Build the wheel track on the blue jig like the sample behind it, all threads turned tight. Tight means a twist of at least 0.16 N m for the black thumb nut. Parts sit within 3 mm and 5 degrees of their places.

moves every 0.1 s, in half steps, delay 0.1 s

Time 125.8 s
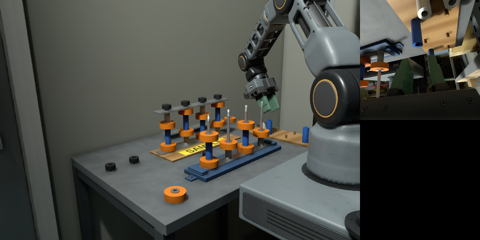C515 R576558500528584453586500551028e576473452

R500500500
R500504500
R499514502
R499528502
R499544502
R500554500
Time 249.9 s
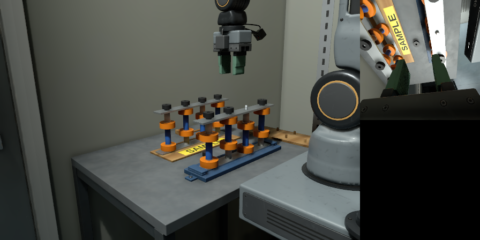C515 R535521459500600500569500428039e587450396

R480506496500398500500
R480506496500398500500
R483506495500396500500
R483506495500396500500
R483508495500398500500
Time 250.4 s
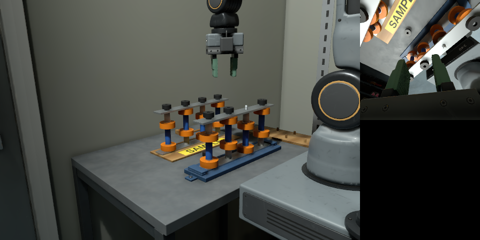C515 R530523458500600500599500513039e585450398

R484508497500398500500
R484510497500398500500
R484510497500396500500
R485512495500396500500
R485514495500398500500
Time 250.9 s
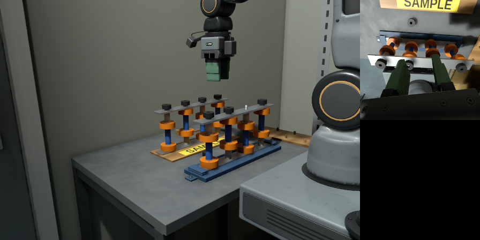C515 R525525457500600500548500588039e583450400

R485516495500396500500
R485518495500396500500
R485524495500398500500
R482532497500406500500
R478560496500438500500
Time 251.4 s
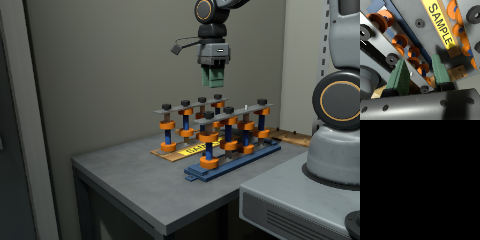C515 R522529456500600500467500594039e580451402

R479590494500472500500
R487610496
R494612498
R500606500
R500596500
